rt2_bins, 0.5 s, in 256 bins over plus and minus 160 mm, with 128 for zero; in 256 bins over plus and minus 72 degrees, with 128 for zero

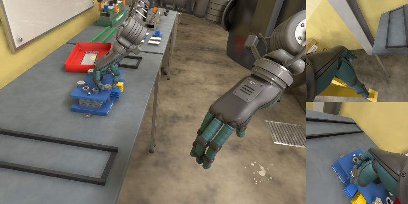R 515 -291 86, -1 1 -100, 96 -29 -2, 25, tips 16 25 125, 24 66 126, 6 63 125, -10 43 56. L 497 235 229, 0 0 -100, -100 0 0, 96, tips 15 12 123, 21 -106 124, 4 -106 125, -12 -107 122. Base. Camera 792 433 533, -46 -69 -56, -85 53 5

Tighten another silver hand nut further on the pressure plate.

0 128 128 128 128 128 128 150 128 124 129 128 136 127 128 134 128 128 126 134 128 128 128 128 128 128 0 128 128 128 128 128 128 128 128 128 128 128 128 128 128 128
